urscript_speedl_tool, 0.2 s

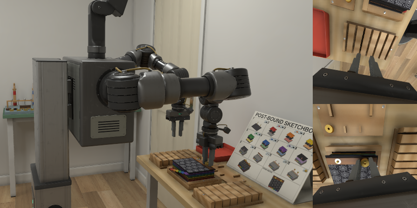R 234 467 1300, 0 100 0, 59 0 -81, 24. L 117 416 1549, 0 100 -1, -92 0 -40, 26. Base. Camera 544, 1 17 99, 100 -3 0

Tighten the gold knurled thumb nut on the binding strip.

speedl(in_tool([0.002, -0.001, 0.000, 0.00, 0.00, -0.54]), a=5) # right
rq_move(223) # right
speedl(in_tool([0.000, 0.000, 0.000, 0.00, 0.00, 0.00]), a=5) # left
rq_move(195) # left
set_base([0.000, 0.000, 0.00])
